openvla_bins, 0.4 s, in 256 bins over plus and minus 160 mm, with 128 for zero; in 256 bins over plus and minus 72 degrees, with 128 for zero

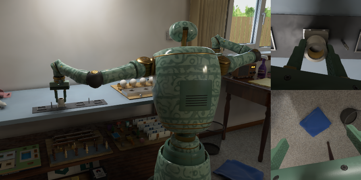R 611 -169 1827, -1 96 28, -30 -27 92, 110. L -460 63 1457, -1 96 28, -98 4 -18, 36. Base. Camera 522, 1 -96 -28

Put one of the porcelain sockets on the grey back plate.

128 128 128 128 128 128 255 128 129 129 128 128 128 115 128 128 128
